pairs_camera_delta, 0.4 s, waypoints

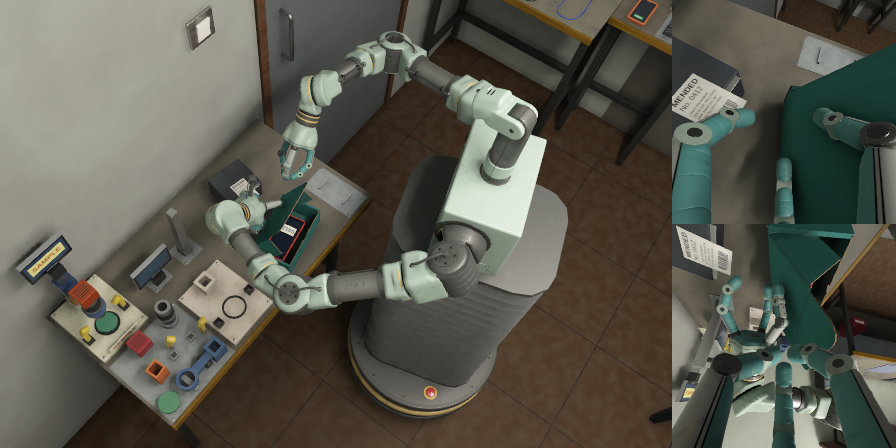R -127 -133 1663, -33 85 41, 69 51 -52, 9, tips 0 -12 146, 11 6 147, -11 6 146. L -201 -47 1777, 32 -13 94, 90 -26 -35, 68, tips 0 42 147, 36 -21 147, -37 -21 147. Base. Camera 1647, 5 -48 -88

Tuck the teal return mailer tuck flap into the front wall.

R: position x=+23 y=+70 z=-41 rotation rx=+9.6 ry=+5.0 rz=-5.8 grip=-9 thumb thumb_x=+0 thumb_y=+8 thumb_z=-4 index index_x=-12 index_y=-7 index_z=-7 middle middle_x=+12 middle_y=-7 middle_z=-6 | L: position x=+0 y=+1 z=+0 grip=+1 thumb thumb_x=+0 thumb_y=+0 thumb_z=+0 index index_x=+0 index_y=+0 index_z=+0 middle middle_x=+0 middle_y=+0 middle_z=+0 | base forward=+0 left=+0 turn_left=+0.0
